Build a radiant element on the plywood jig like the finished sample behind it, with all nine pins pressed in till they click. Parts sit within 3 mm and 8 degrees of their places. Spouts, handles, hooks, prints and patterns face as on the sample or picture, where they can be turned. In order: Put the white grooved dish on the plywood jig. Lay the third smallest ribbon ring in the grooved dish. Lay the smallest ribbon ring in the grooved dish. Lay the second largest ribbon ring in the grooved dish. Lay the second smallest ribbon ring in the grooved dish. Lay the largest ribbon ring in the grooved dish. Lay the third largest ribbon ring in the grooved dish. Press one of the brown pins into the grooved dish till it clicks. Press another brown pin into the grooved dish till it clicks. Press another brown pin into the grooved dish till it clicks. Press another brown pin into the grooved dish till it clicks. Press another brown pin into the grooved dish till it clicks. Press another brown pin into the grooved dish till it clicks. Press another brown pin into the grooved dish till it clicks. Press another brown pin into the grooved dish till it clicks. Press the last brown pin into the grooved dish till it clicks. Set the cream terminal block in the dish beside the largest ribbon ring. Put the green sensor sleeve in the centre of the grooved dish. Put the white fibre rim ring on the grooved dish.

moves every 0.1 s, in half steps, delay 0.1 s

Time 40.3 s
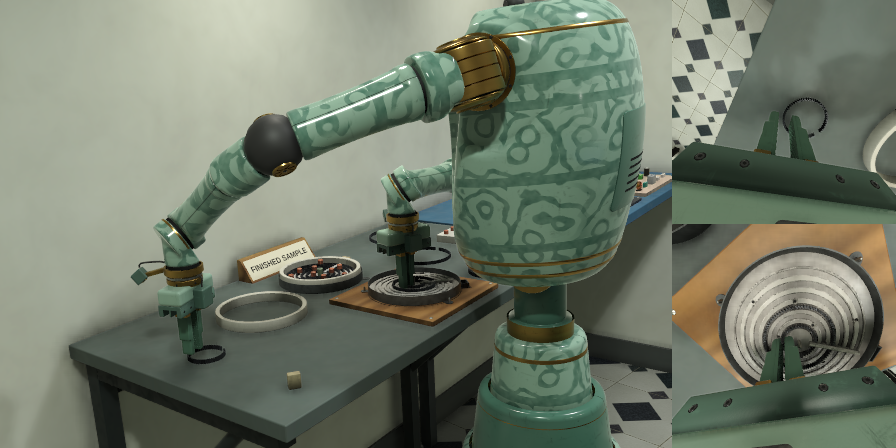C514 R526630639499600500585501552007e577575692 L425632569500600500538500593016e473536534

hold
hold
hold
R500480500
R500456506500498500500
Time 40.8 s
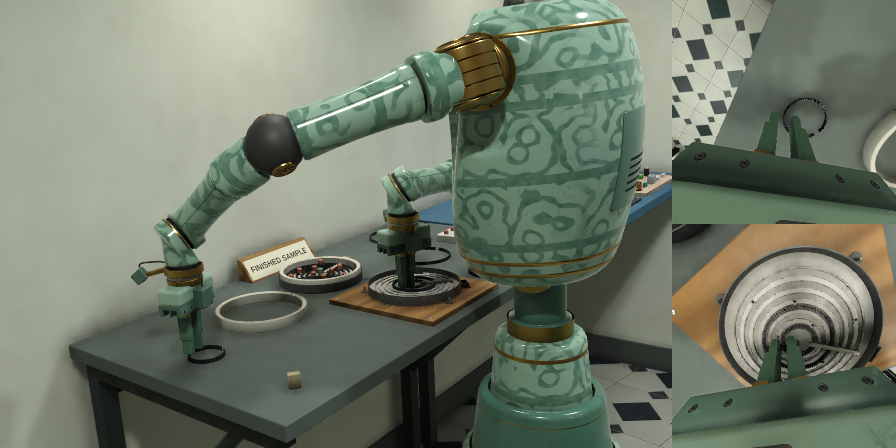C514 R527630639499600500585501552009e578575692 L425632569500600500538500593016e473536534

R504442534500490500500
R510444566500480498507
R516462590500472498500
R518480602498468498500e558474558
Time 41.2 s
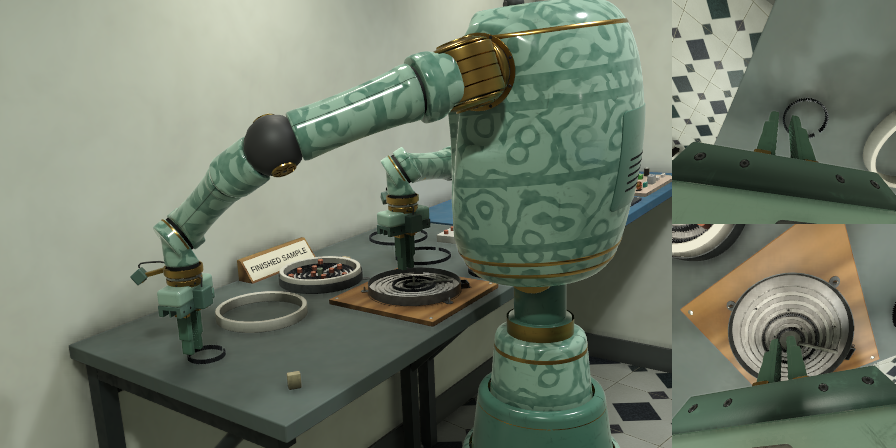C514 R528620646499600500581501559016e578569699 L425632569500600500538500593016e473536534

R518492606498468498500
R520498606500468500500
R520500606502468500500
R518502606502468500500
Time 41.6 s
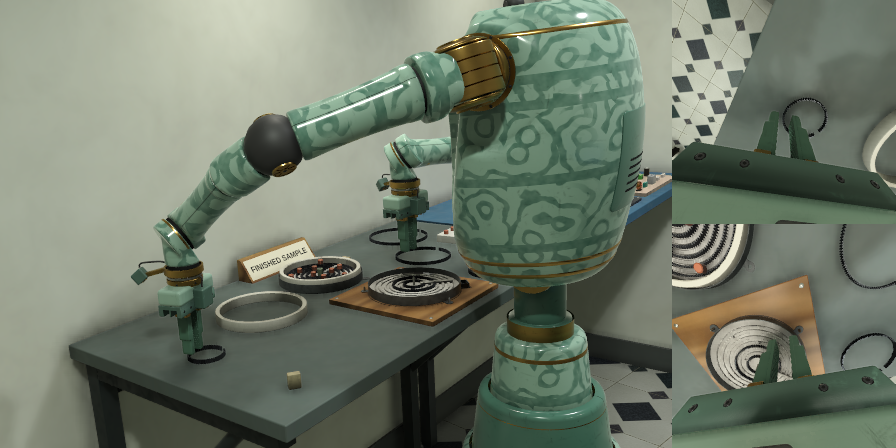C514 R532617669499600499565501576017e591564711 L425632569500600500538500593016e473536533

R518510604500468498500
R518520596500470498500
R514536576500476500500
R512548556502482500500
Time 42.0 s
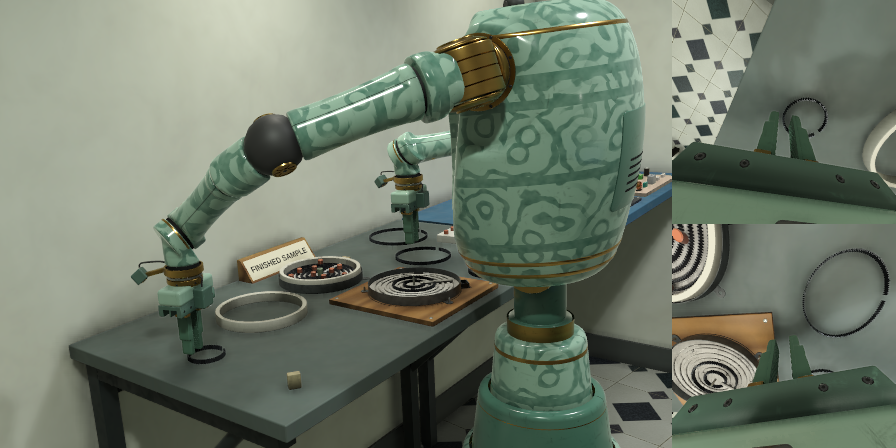C514 R535620690500600500546500589017e603558717 L425632569500600500538500593016e473536533

R508548532502490500500
R504544512
R502526502500498502500
R500508500
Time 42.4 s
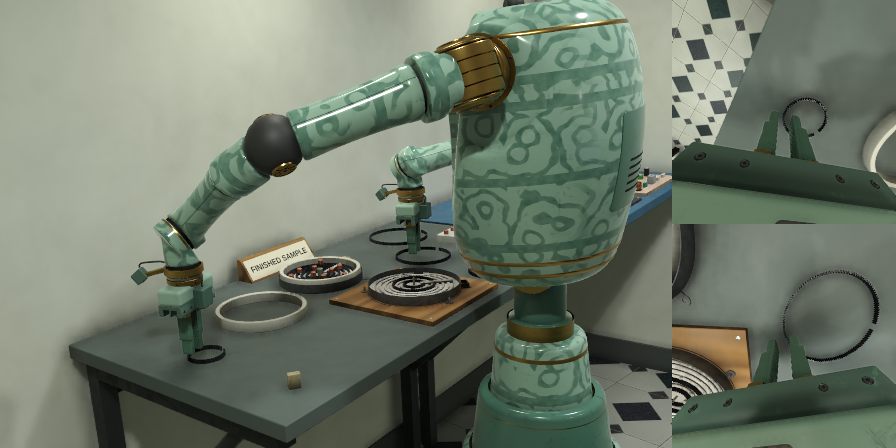C514 R537630698501600500538500593017e606560716 L425632569500600500538500593016e473536533

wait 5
R500498498
hold
hold
hold
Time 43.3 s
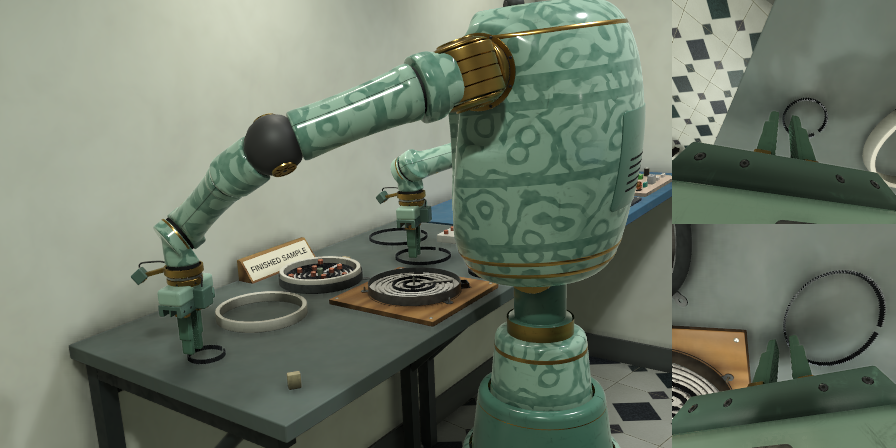C514 R537631698500600500537500593017e606560716 L425632569500600500538500593016e473536533

R502512502
R502522506
R502524504
R502520502
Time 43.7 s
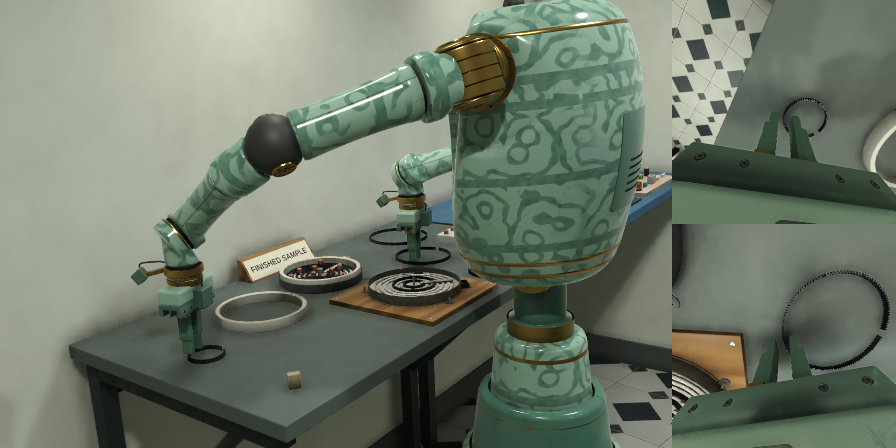C514 R537634699500600500537500593017e606561715 L425632569500600500538500593016e473536533

R502512500
hold
hold
R500498500502500500483
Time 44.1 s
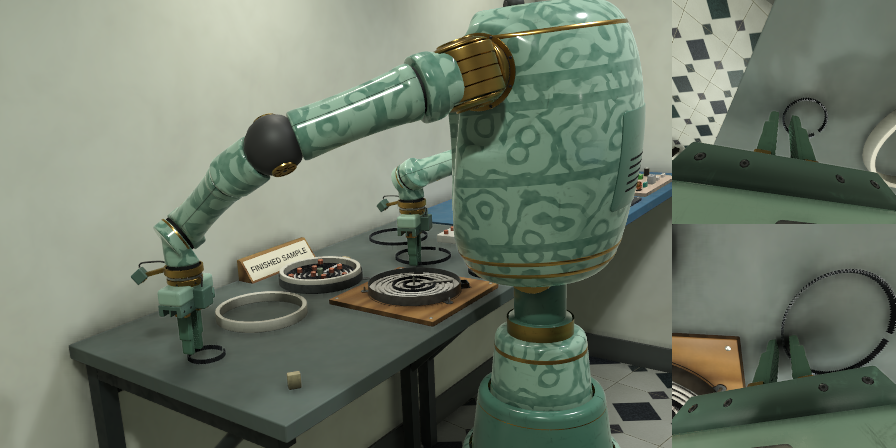C514 R537636699500600500537500593017e606562714 L425632569500600500538500593016e473536533

hold
R500500500500500500500
hold
hold
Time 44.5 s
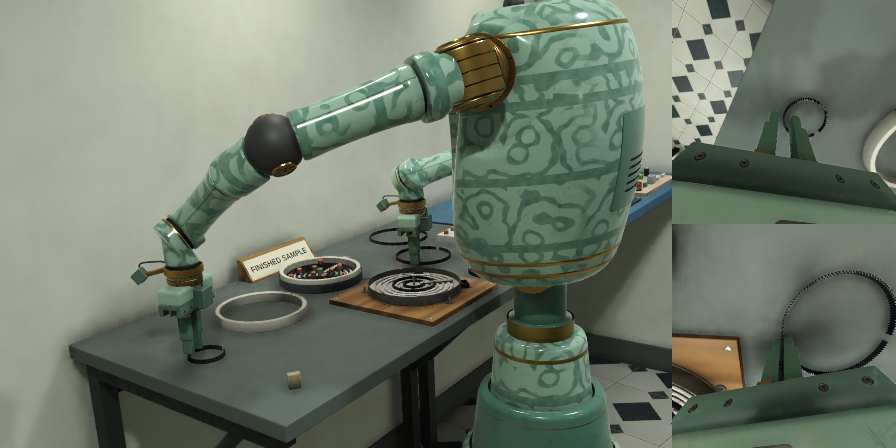C514 R537636699500600500537500593003e606562714 L425632569500600500538500593016e473536533

hold
R500478500500500500504
R500452496
R494430484500506500500
R488422466500512498500
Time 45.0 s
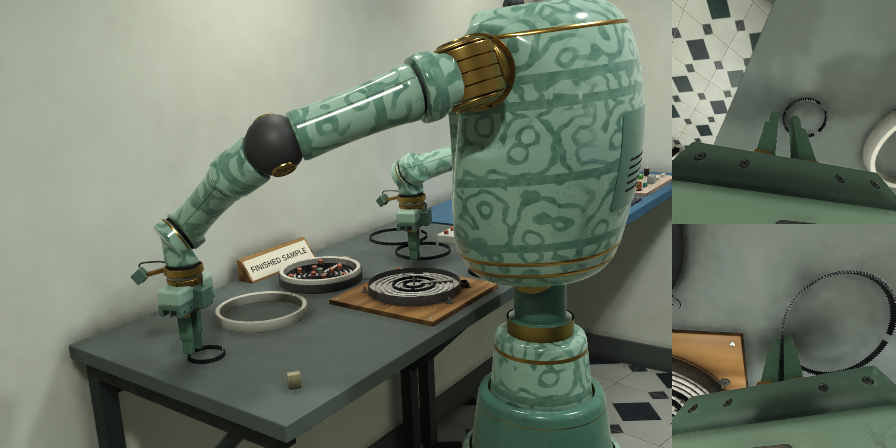C514 R537631699500600500537500593003e606560716 L425632569500600500538500593016e473536533

R480434442500520498500
R472456418498528500500
R468476404500532500500
R468490402500532500500
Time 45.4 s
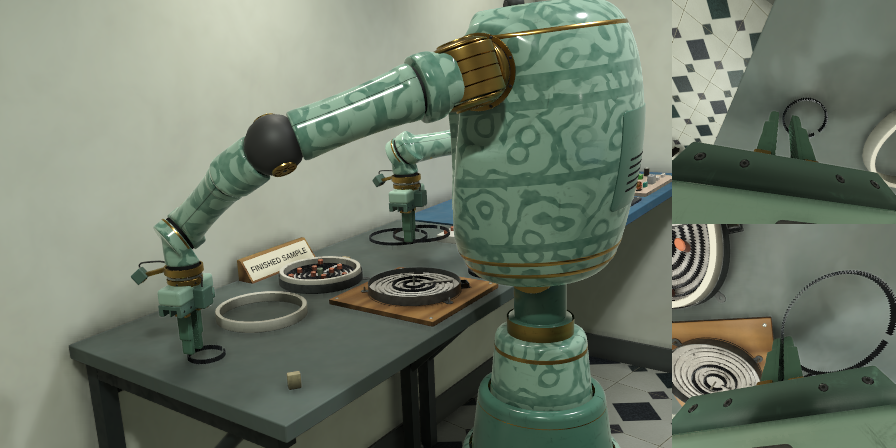C514 R533618687500600500550500586003e599558716 L425632569500600500538500593016e473536534

R468498400500534500500e436530460
R468500400498534500500e436530454
R468500402498534500500e434524450
R468500402500534502500
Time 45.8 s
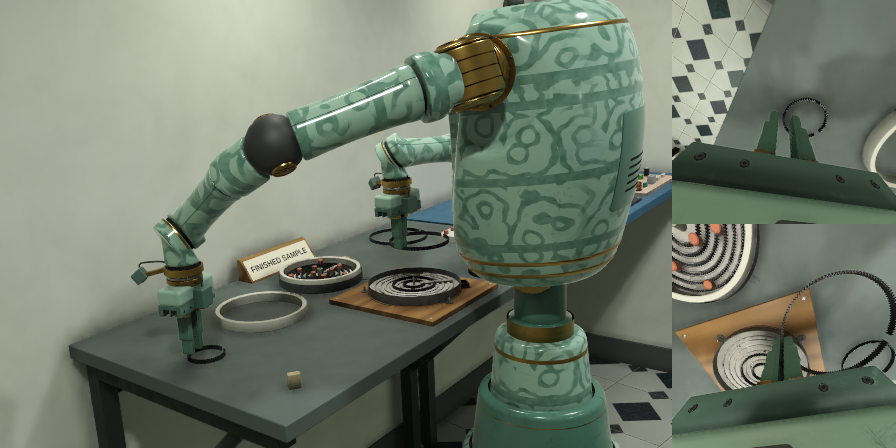C514 R526617666500600500570500571003e585564708 L425632569500600500538500593016e473536534

R468502402500534502500
R470506404500532502500
R474516416500528500500
R478526430500524500500
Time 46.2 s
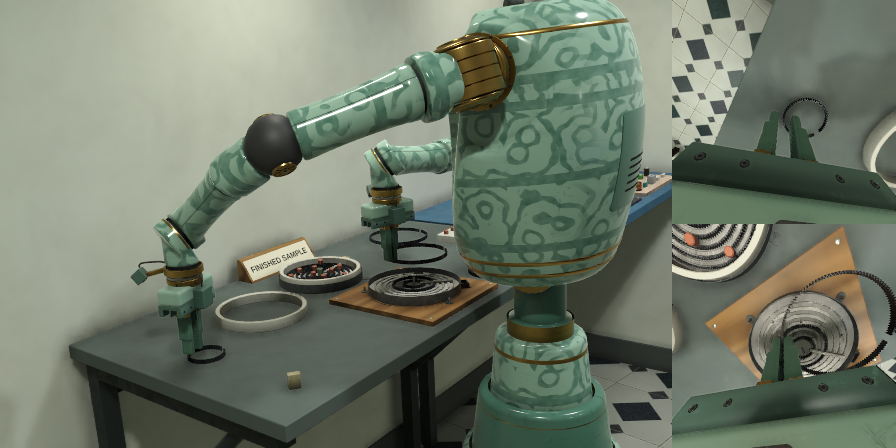C514 R519618645500600500585500552003e571568696 L425632569500600500538500593016e473536534

R486534456500516502500
R494536478500508502500
R500524494
hold
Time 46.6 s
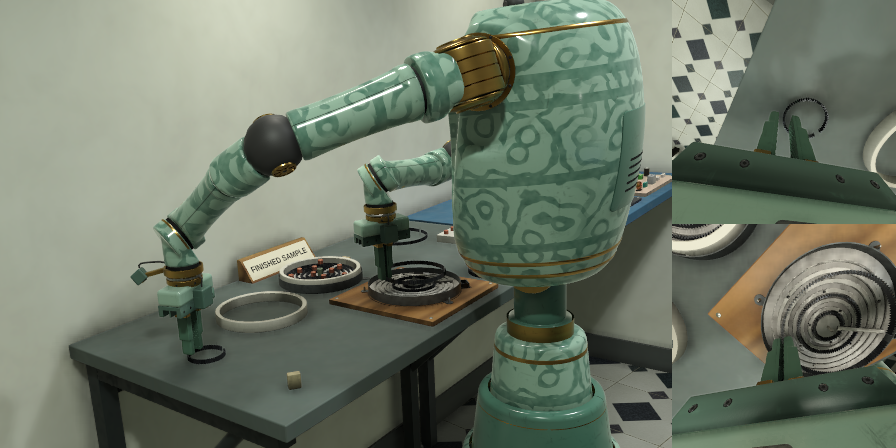C514 R515624635500600500591500541003e566571687 L425632569500600500538500593016e473536534

R502500502
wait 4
R502500500
hold
hold
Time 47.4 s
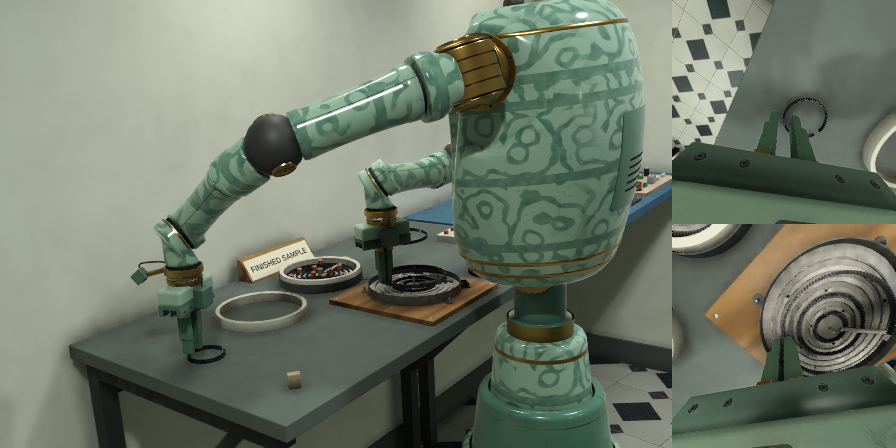C514 R515626635499600500591501541003e567572687 L425632569500600500538500593016e473536534

hold
R500510500
R500520500
R500522500
R500518502e510512492
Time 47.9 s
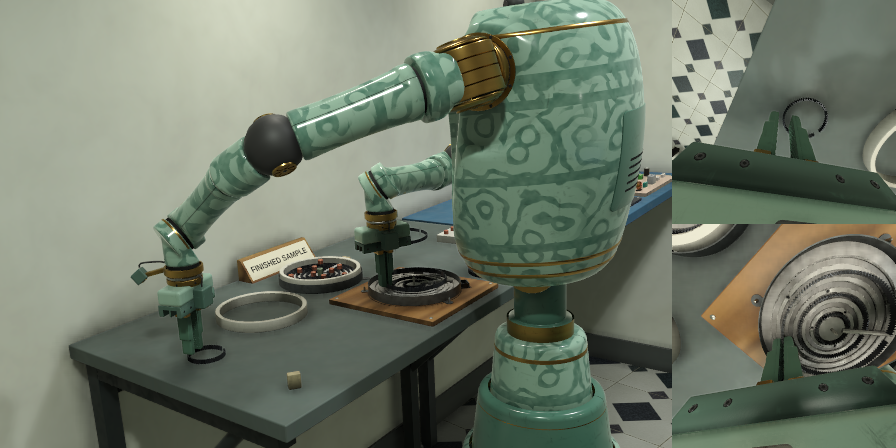C514 R515628635500600500591500541003e567573686 L425632569500600500538500593016e473536534

R502510500
hold
hold
R500500500498500500510
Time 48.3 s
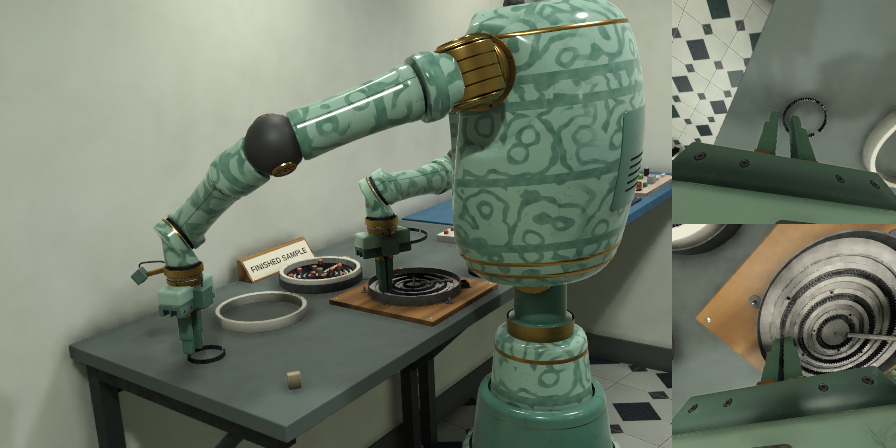C514 R515630635499600500591501541003e569574685 L425632569500600500538500593016e473536534

R500500500498500500506
R500500500500500500500
hold
hold
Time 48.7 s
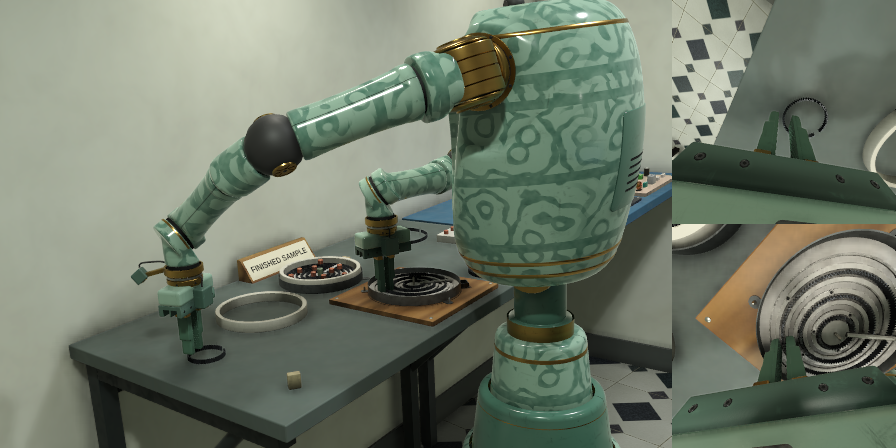C514 R515630635499600499591501541008e569574685 L425632569500600500538500593016e473536534

hold
hold
L504512500
L506524500
L506526502
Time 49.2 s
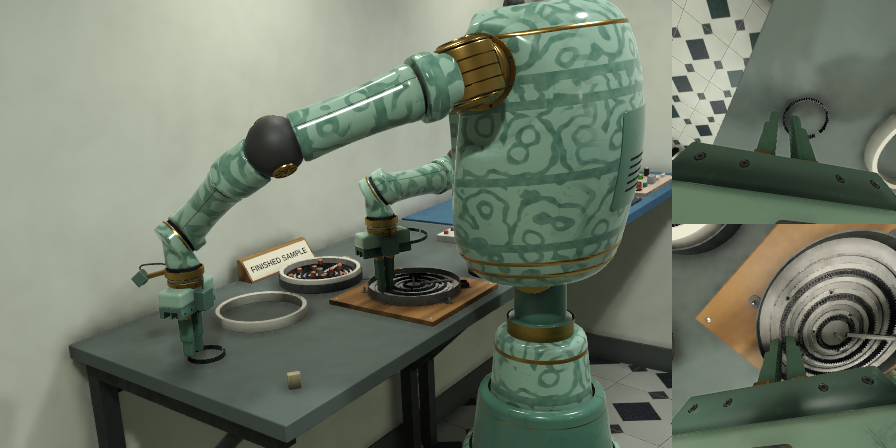C514 R515630635499600499591501541008e569574685 L425634569500600500538500593016e473537534

L504520500
L502510500
hold
hold
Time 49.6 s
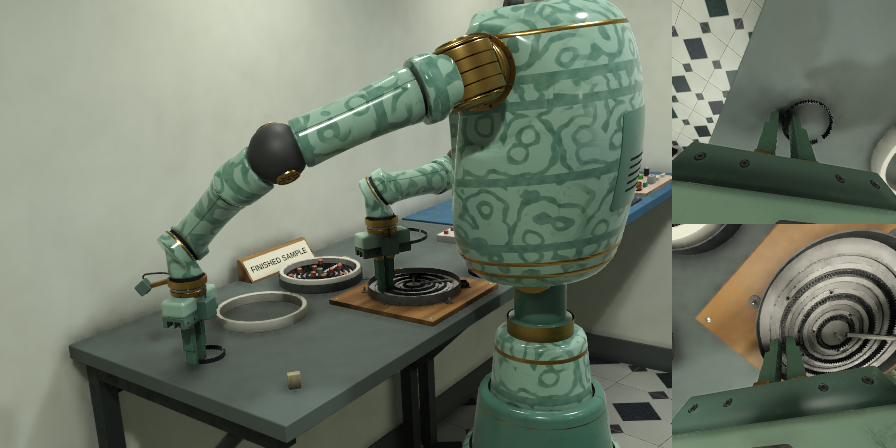C514 R515630635499600499591501541008e569574685 L426637569500600500538500593016e474540535

L500500498500500500484
hold
L502498500
hold
hold
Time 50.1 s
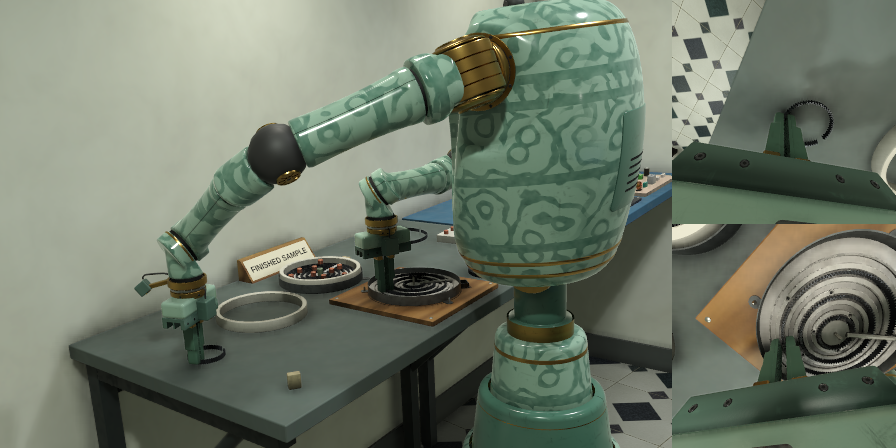C514 R515630635499600499591501541008e569574685 L426637569500600500538500593004e474540535

L500500500
hold
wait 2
R500474500 L500474500500500500504
R500448506 L504448502e492456478
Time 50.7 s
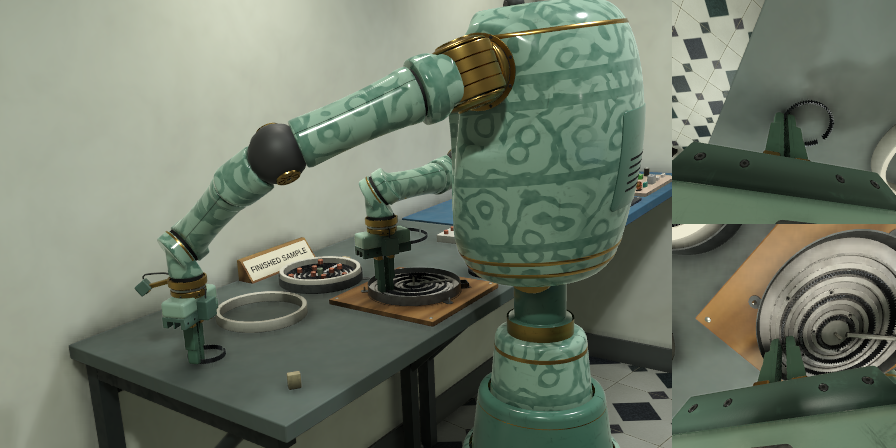C514 R515630635500600499591501541008e569574685 L426637569500600500538500593003e474540536

R504436536500490500500 L520426512500502500500
R508442570500480500509 L538418526500504500500
R512460598500474500500 L560434540498508498500
R514480610500472498500 L578456554498510498500
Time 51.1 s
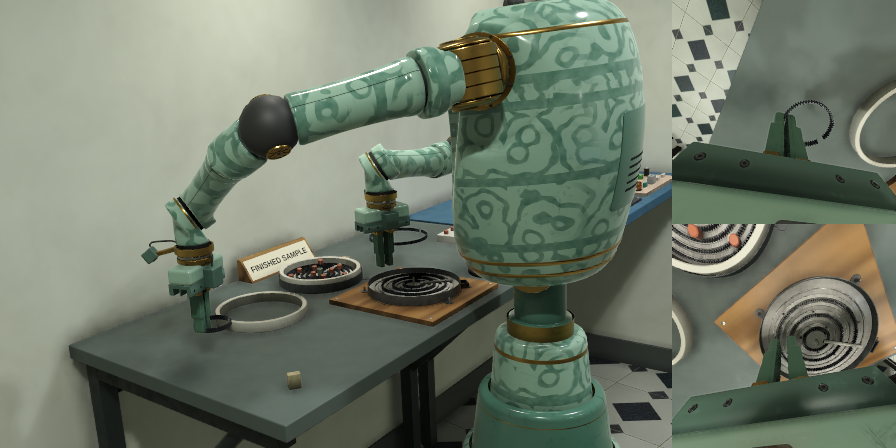C514 R516617645499600500587501549017e569568693 L431622573499600500540500592004e473528529

R514494614500470498500e554484558 L588476560498512500500
R514498614500470498500e558486548 L590488562500512500500
R514500612500470500500 L592496562500512498500
R514500614500470500500 L594498562500514498500
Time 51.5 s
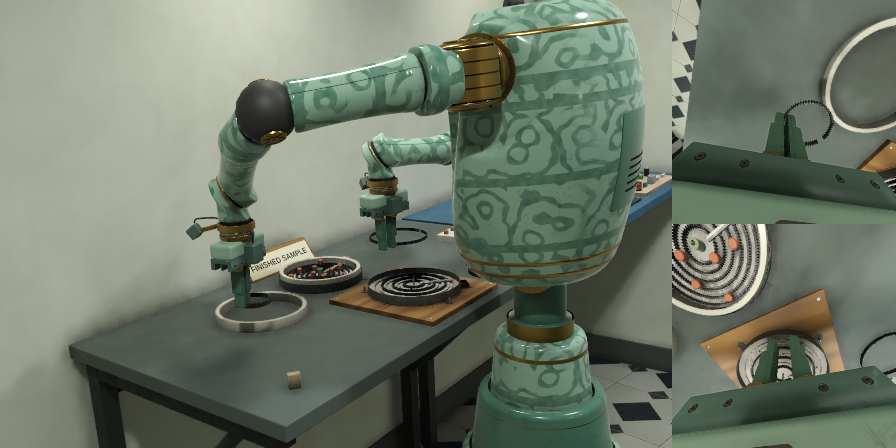C514 R519616670500600499574501567017e580564706 L450617585499600499547501588004e472523528

R514500614500470500500 L592500560500514500500e490492546
R514498614500470500500 L592500562500512500500e490494554
R514500614502470500500 L590498562500512500500
R514500612502470500500 L592500560500512498500
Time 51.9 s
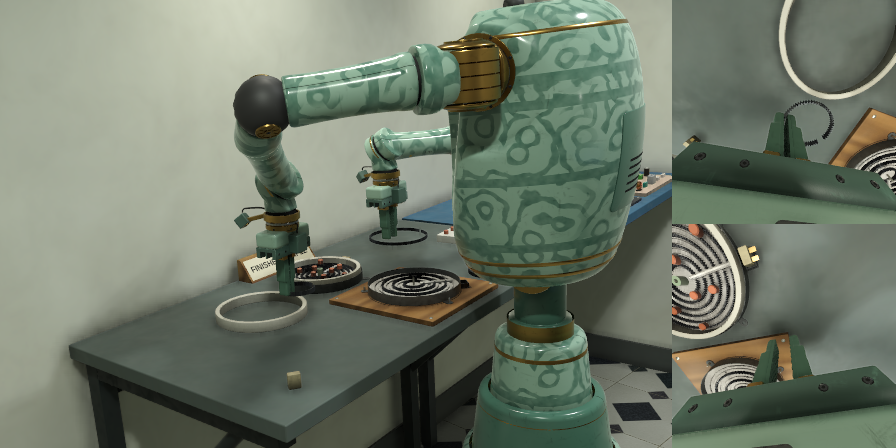C514 R522616694500600499557501582017e591560714 L470617599499600499556502583004e470522537

R514498612500470500500 L590500560500512498500
R514498612500470500500 L592500562500512500500
R514500612502470500500 L590498562500512500500
R514502612502470500500 L592498560500512500500
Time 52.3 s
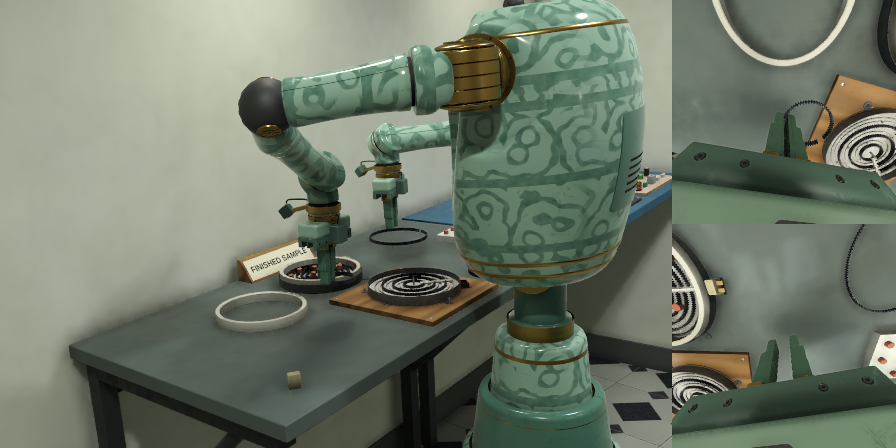C514 R525616718501600499538501593017e597555718 L489617612499600498563502578004e470523552

R512512608500470502500 L592500560500512500500
R512524600500472502500 L592502562500512500500
R510542578502478500500 L590504562500512500500
R508554552502484500500 L588508560500512500500
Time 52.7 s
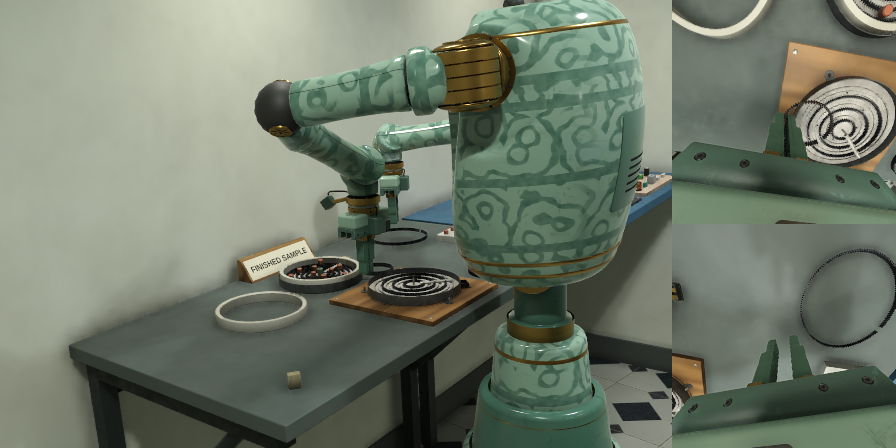C514 R528620741500600499518501598017e596554719 L509618625498600498570503572004e474526571

R504556528502490500500 L578516550500510500500
R502548510 L564526540500508500500
R500530500 L542534528500506500500
L522536514
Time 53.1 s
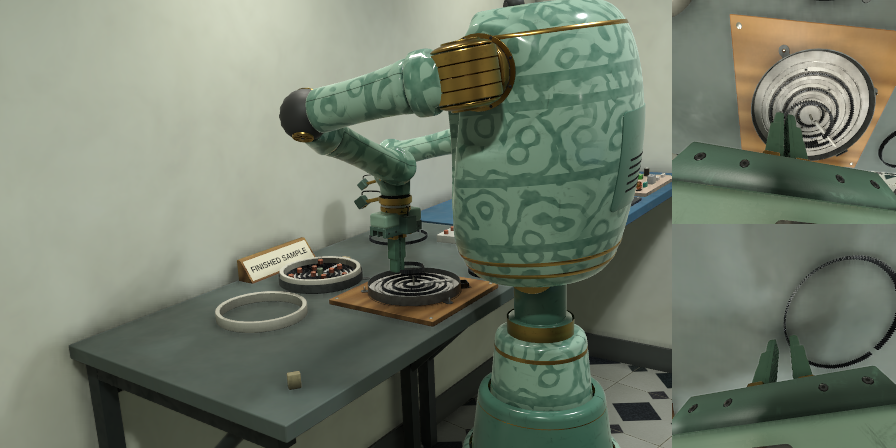C514 R528630747501600499512501599017e591557716 L524622635498600497574504567004e483531588

R500502498502500500500 L508524504
hold
hold
hold
hold
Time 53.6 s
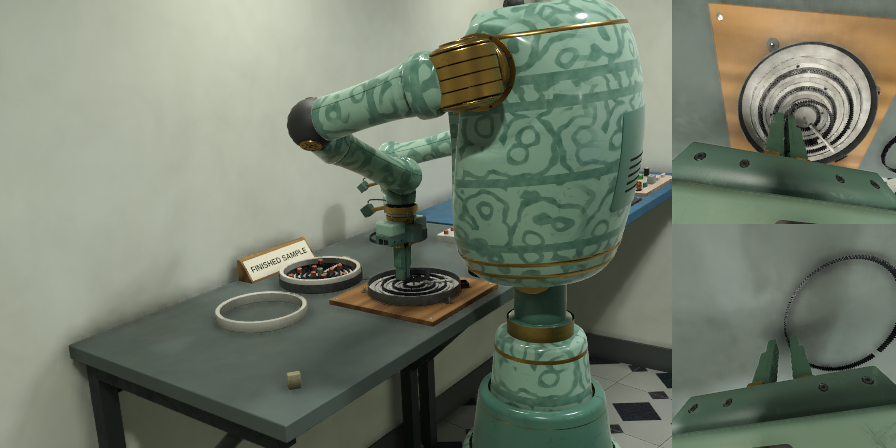C514 R528631747500600500512500599017e591558715 L526626636498600498575503566004e485535591

L500508498500502500500
L500518498
L500522498
L500518500
L500510500
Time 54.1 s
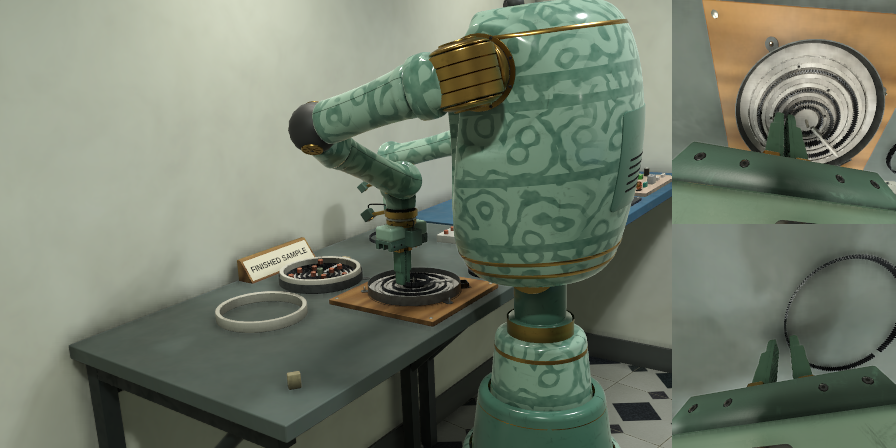C514 R528631747500600500512500599017e591558715 L526630636498600497575503566004e486537590

hold
hold
L500502498500500500510
L500502498500500500506
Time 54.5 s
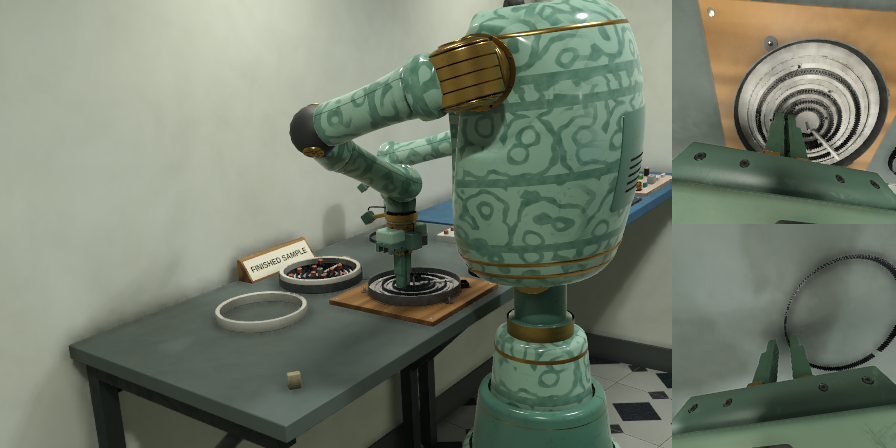C514 R528631747500600500512500599017e591558715 L526630636498600498576503565004e486538590

hold
hold
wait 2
R502508502
R502516506
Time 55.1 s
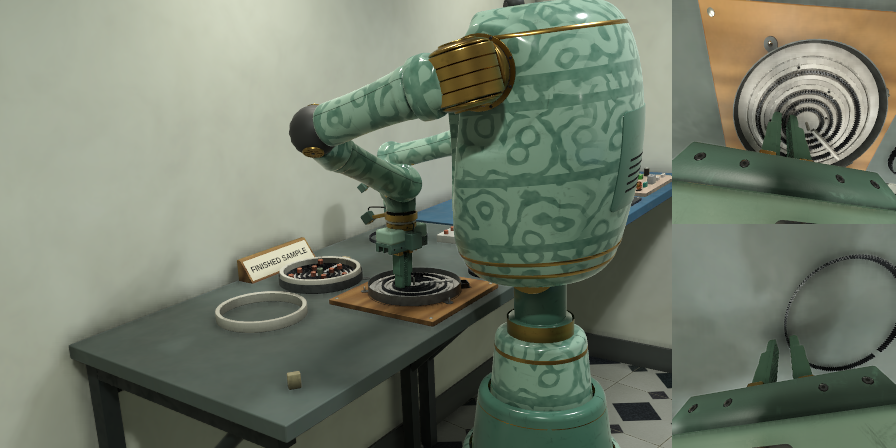C514 R528631747500600500512500599017e591558715 L526630636498600498576503565009e486538590

R500518506
R500516502
R500510500
hold
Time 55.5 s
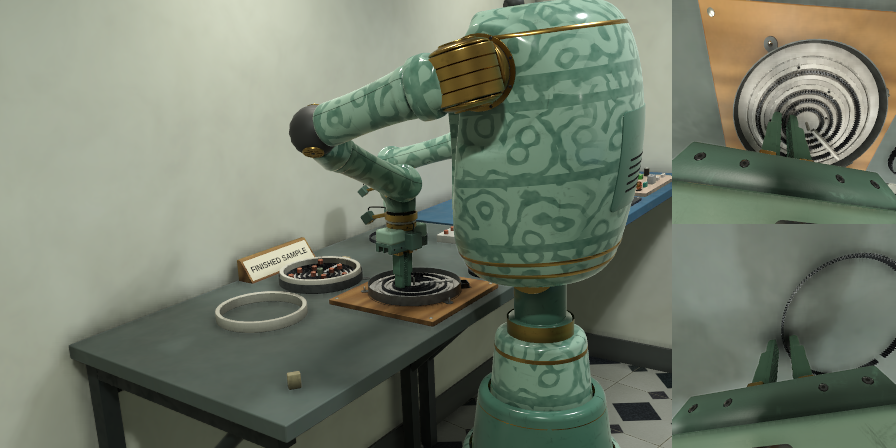C514 R528635748500600500512500599017e589559714 L526630636498600498576503565009e486538590

hold
R500498500500500500483
hold
hold
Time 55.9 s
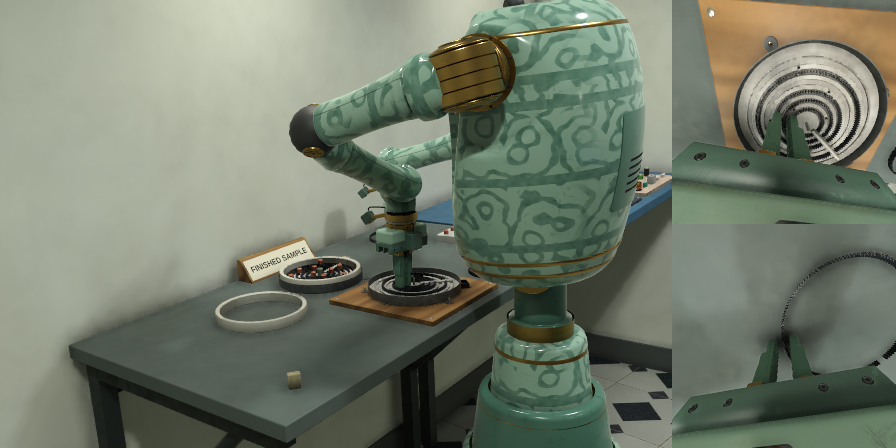C514 R528635748500600500512500599005e589559714 L526630636498600498576503565009e486538590

hold
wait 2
R500474498500500500504 L500480498
R500448496 L498458494
R498426478500502500500 L486444470500504500500
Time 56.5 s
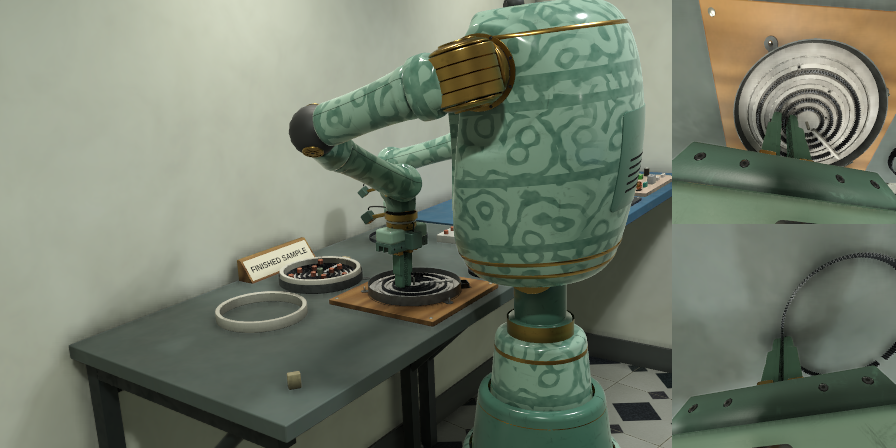C514 R528634748500600500512500599002e590558715 L526629636498600498576503565009e486537590

R496418452500506500500 L472448440500512500531
R494432424500508500500 L460464420500516500500
R492456402498510500500 L454480408500516500500
R492478392496512500500 L454492406500518498500
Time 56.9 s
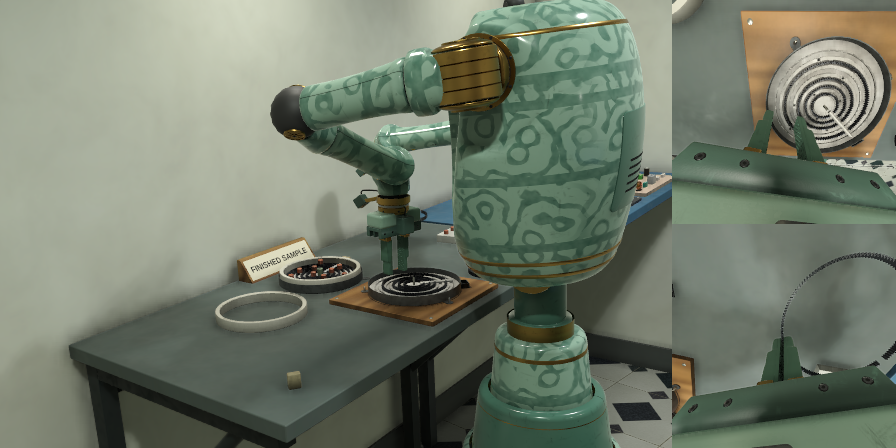C514 R527618738500600501516499599003e597554719 L520619625498600498580503560040e478528581

R492488388496514500500 L454498406500518498500
R492496386498512498500 L454500406500518500500
R492500386498512498500 L454498406500518500500e486496384
R492502386498512500500 L454500404498516500500e496506370
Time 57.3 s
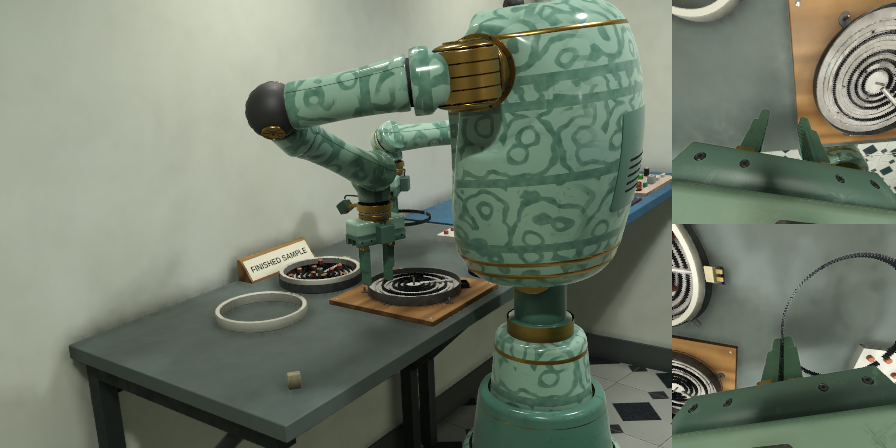C514 R526615715500600500525500597003e599555718 L510618605499600500587501549040e471525559

R492500386498512500500 L452500404498516500500e509514360
R492500388498512500500 L452500404500518500500e522508362
R492500388498514500500 L454500404500518500500e534502366
R492500388498514500500 L454500408500516500500e544498378
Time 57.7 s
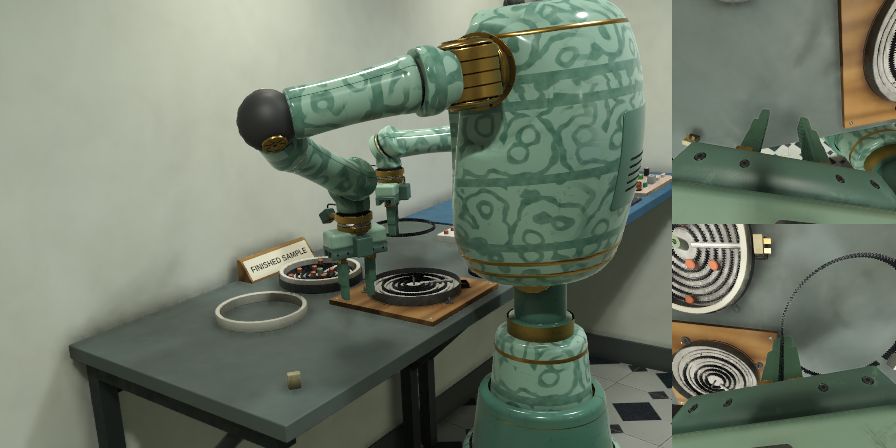C514 R524615691500600499533501594003e593559715 L500618585500600500593500537040e472526529

R494498390500512500500 L458500414498516500500e548494392
R494498390500512500500 L466500430498514500500e544496418
R492500390498512500500 L476498450500510500500
R492500390498512500500 L488500474
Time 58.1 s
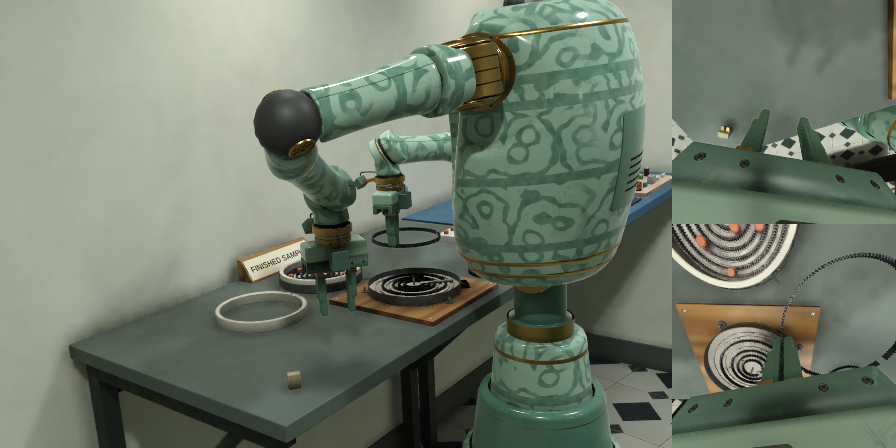C514 R523615667499600499542501591003e584564708 L491618567500600500597500526040e482526506

R492500390500512500500
R494504390500512500500e446524438
R494510392498512500500e454526432
R494518404498512500500e464524434 L500498500
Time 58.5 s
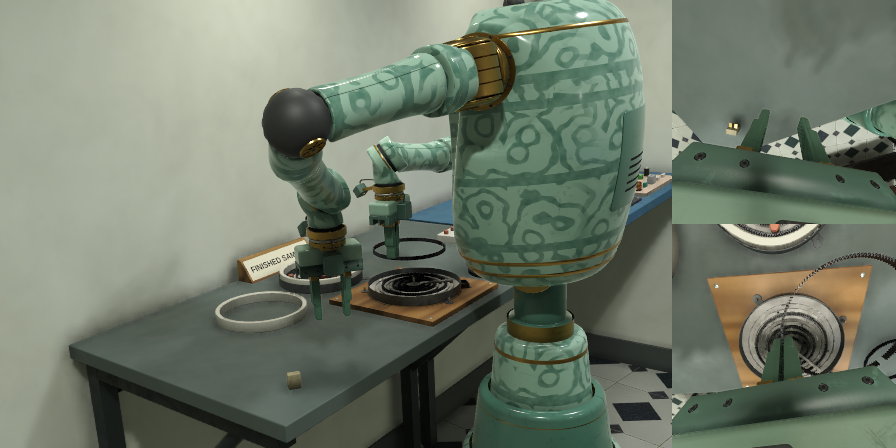C514 R521616644499600499550501586003e571568696 L490618564500600500597500524040e484525502

R496524422498510502500
R498534448
R500536472500502500500
R502524490
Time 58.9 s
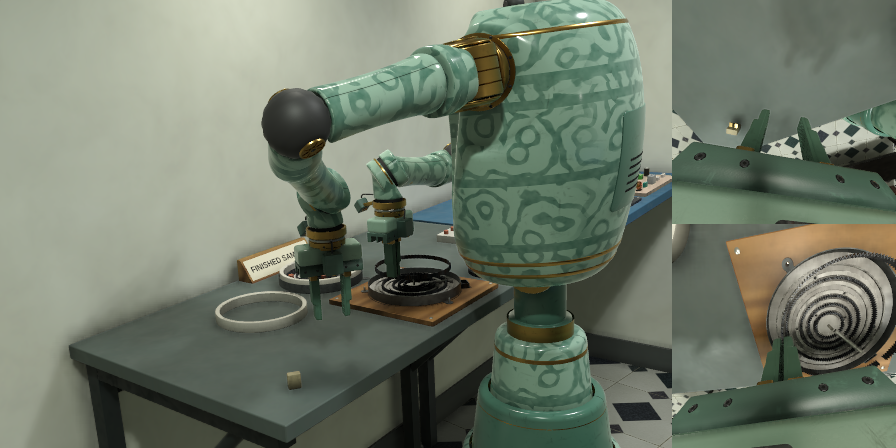C514 R519621627499600498556502583003e566573684 L489618564500600500597500524040e484525502

hold
R500500500
hold
R500500500
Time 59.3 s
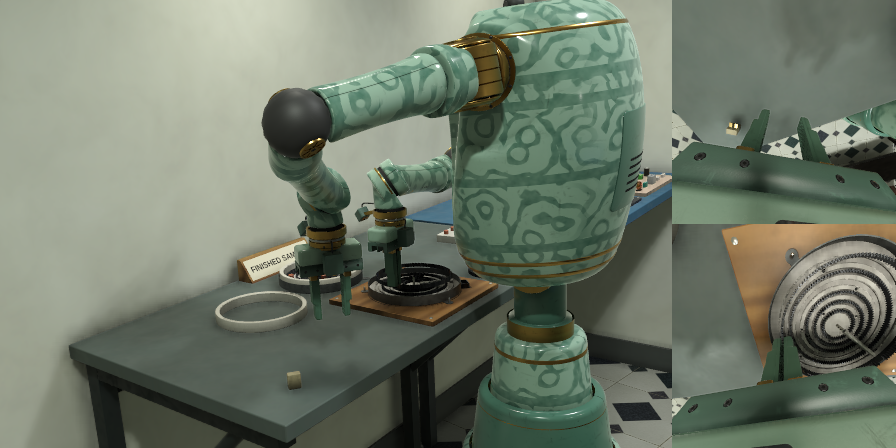C514 R519624625499600498557502582003e566574682 L489618564500600500597500524040e484525502

R500510500
R500520500498500500500
R500522498
R500518500
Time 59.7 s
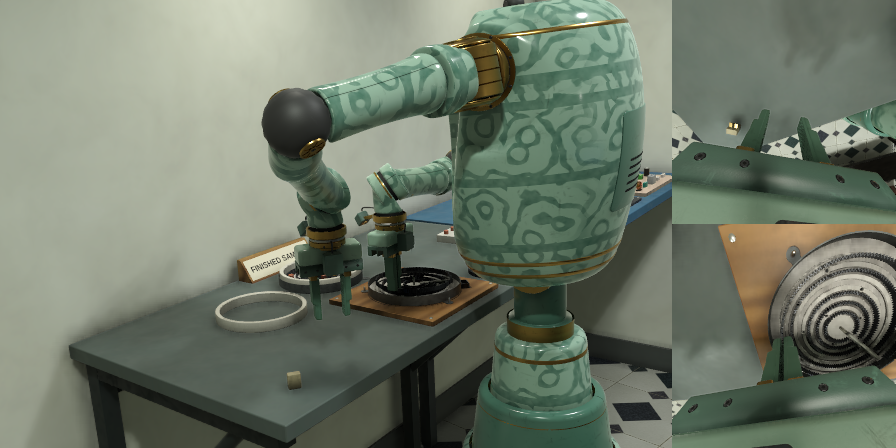C514 R519627625500600497557503582003e567575682 L489618564500600500597500524040e484525502

hold
hold
hold
R500502500500500500510
R500500500500500500506
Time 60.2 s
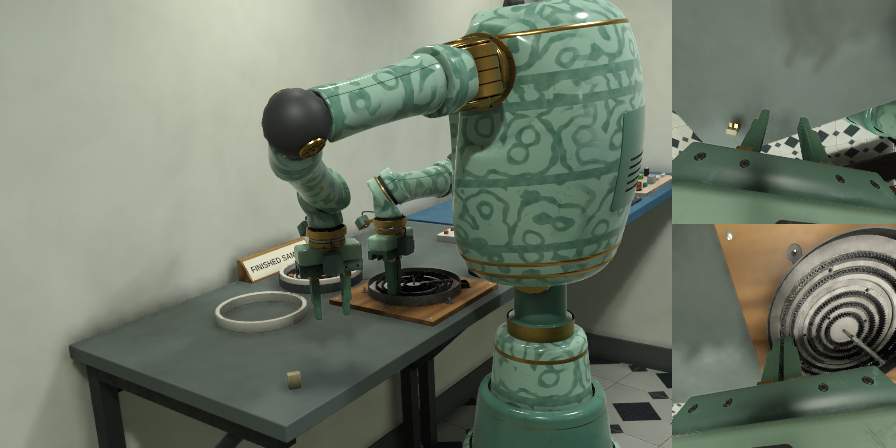C514 R519629625499600497557503582003e568576681 L489618564500600500597500524040e484525502

hold
hold
hold
hold
R502486500
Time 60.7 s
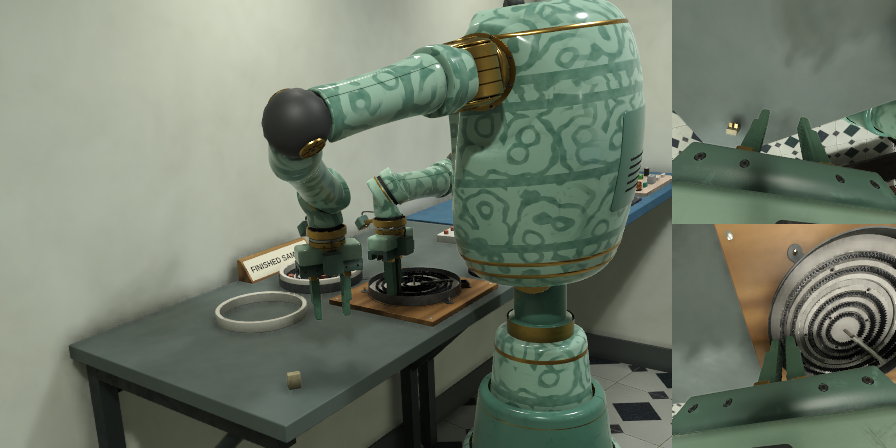C514 R519629625499600497557503582007e568576681 L489618564500600500597500524040e484525502

R500470500
R498454500
R500446500502500500510
R500452500504500500500
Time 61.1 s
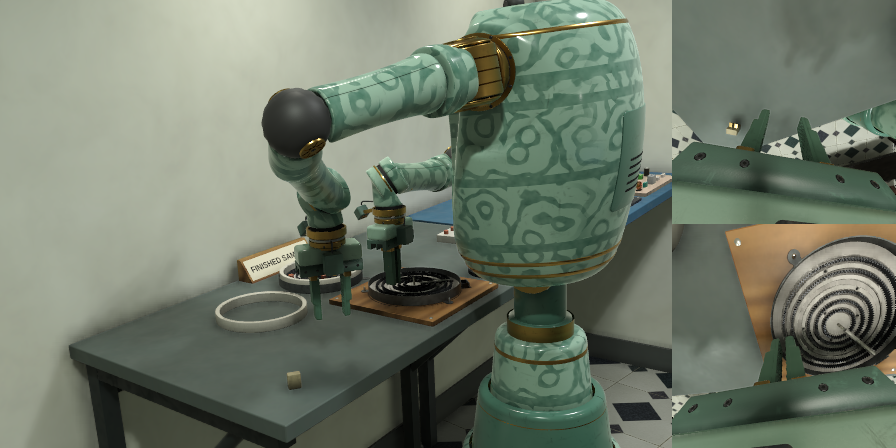C514 R519622625499600497556503582007e566574683 L489618564500600500597500524040e484525502

R500466502506500498500
R500482502
hold
hold
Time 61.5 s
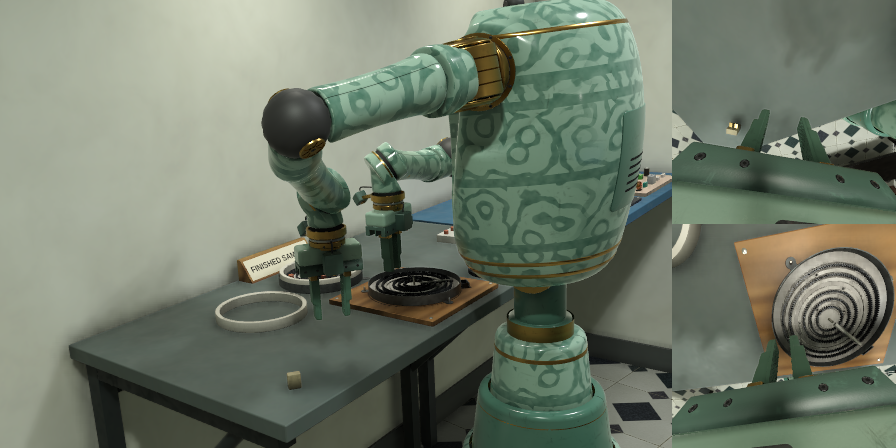C514 R519616625500600500557500582017e562569684 L489618564500600500597500524040e484525502

hold
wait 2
B497498500
B490491500
B481482500
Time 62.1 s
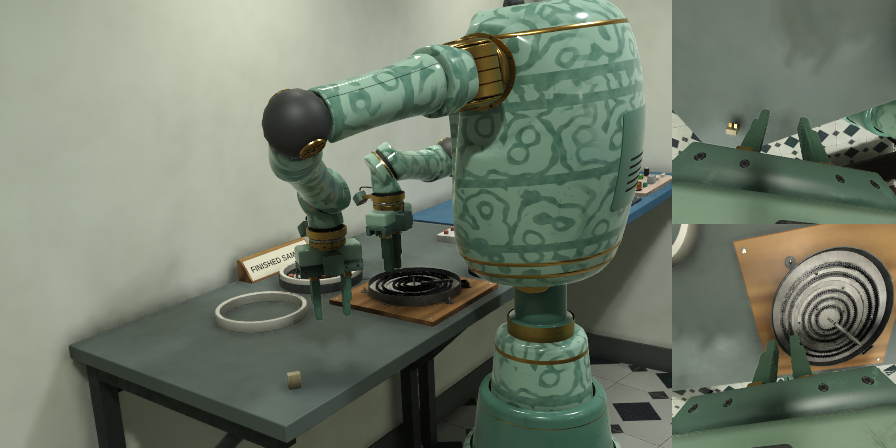C514 R520616626500600500557500582017e562569684 L490618564500600500597499524040e484525502

B474475499
B470472499
B470472499
R500500498 B474476499
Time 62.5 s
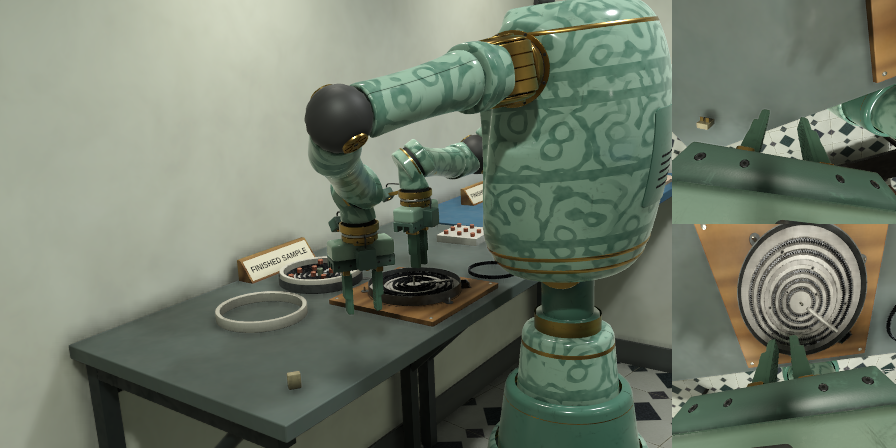C514 R536616629500600500557500582017e576569687 L506617568500600500597500524040e498525505

B483484499
B492493500
hold
hold
